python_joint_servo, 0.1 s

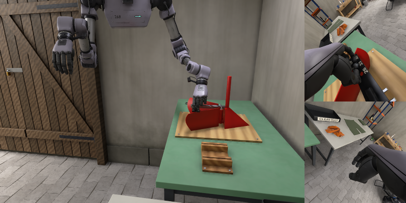R joints 8 5 124 4 -94 3, 474 -290 395, 0 0 -100, 100 0 0, 27, tips 15 26 125, 22 68 126, 5 68 125, -13 68 121, -33 69 109. L joints -17 23 97 43 -47 -35, 357 349 128, -1 0 -100, -88 47 0, 12, tips 16 -28 109, 23 -65 110, 5 -43 74, -11 -40 65, -27 -37 59. Torso joints 733. Base. Camera 1425 -64 516, -95 14 -29, 15 99 -3
right.servo_j([0.134, 0.094, 2.159, 0.078, -1.648, 0.051])
right.gripper.move(0.027)
right.move_thumb(0.015, 0.026, 0.125)
right.move_index(0.022, 0.068, 0.126)
right.move_middle(0.005, 0.068, 0.125)
right.move_ring(-0.013, 0.068, 0.121)
right.move_little(-0.033, 0.069, 0.109)
left.servo_j([-0.296, 0.396, 1.687, 0.751, -0.825, -0.617])
left.gripper.move(0.012)
left.move_thumb(0.016, -0.028, 0.109)
left.move_index(0.023, -0.065, 0.110)
left.move_middle(0.005, -0.043, 0.074)
left.move_ring(-0.011, -0.040, 0.065)
left.move_little(-0.027, -0.037, 0.059)
torso.move(0.733)
base.move(0.000, 0.000, 0.000)

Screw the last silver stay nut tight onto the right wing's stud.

right.servo_j([0.134, 0.094, 2.159, 0.077, -1.647, 0.051])
right.move_index(0.023, 0.068, 0.126)
right.move_ring(-0.013, 0.069, 0.122)
right.move_little(-0.033, 0.068, 0.109)
left.servo_j([-0.299, 0.394, 1.689, 0.746, -0.816, -0.619])
left.move_thumb(0.015, -0.027, 0.109)
left.move_middle(0.005, -0.044, 0.074)
left.move_ring(-0.012, -0.040, 0.066)
left.move_little(-0.027, -0.037, 0.060)
